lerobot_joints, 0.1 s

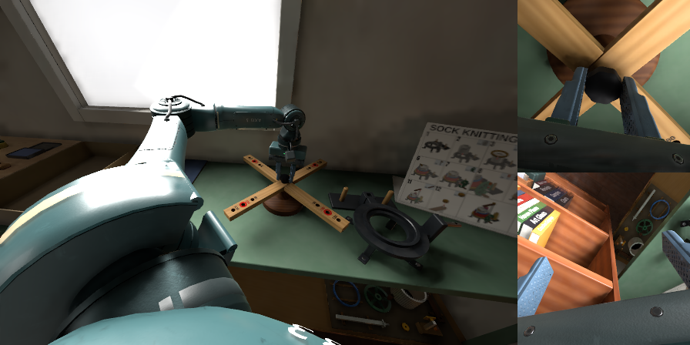R joints -24 139 53 89 -45 104 -143, 399 -257 405, 0 0 -100, 0 100 0, 110. L joints 105 70 -107 98 -85 86 -119, 446 389 112, 0 -1 -100, -55 84 0, 34. Torso joints 336. Base. Head 52 36. Camera 83 69 479, 49 64 -59, 79 -61 0
{"right_j1.pos": -24.2, "right_j2.pos": 138.9, "right_j3.pos": 52.7, "right_j4.pos": 89.3, "right_j5.pos": -45.2, "right_j6.pos": 103.7, "right_j7.pos": -142.5, "right_grip.pos": 100, "left_j1.pos": 105.3, "left_j2.pos": 69.6, "left_j3.pos": -107.5, "left_j4.pos": 98.5, "left_j5.pos": -84.8, "left_j6.pos": 86.2, "left_j7.pos": -118.8, "left_grip.pos": 31, "t1.pos": 335.9, "forward.pos": 0.0, "left.pos": 0.0, "turn_left.pos": 0.0, "pan.pos": 52.2, "tilt.pos": 36.1}

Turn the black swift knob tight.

{"right_j1.pos": -24.2, "right_j2.pos": 138.9, "right_j3.pos": 52.7, "right_j4.pos": 89.3, "right_j5.pos": -45.2, "right_j6.pos": 103.7, "right_j7.pos": -142.5, "right_grip.pos": 100, "left_j1.pos": 105.2, "left_j2.pos": 69.8, "left_j3.pos": -107.3, "left_j4.pos": 98.6, "left_j5.pos": -84.9, "left_j6.pos": 86.3, "left_j7.pos": -121.3, "left_grip.pos": 26, "t1.pos": 335.9, "forward.pos": 0.1, "left.pos": 0.1, "turn_left.pos": 0.0, "pan.pos": 52.2, "tilt.pos": 36.1}
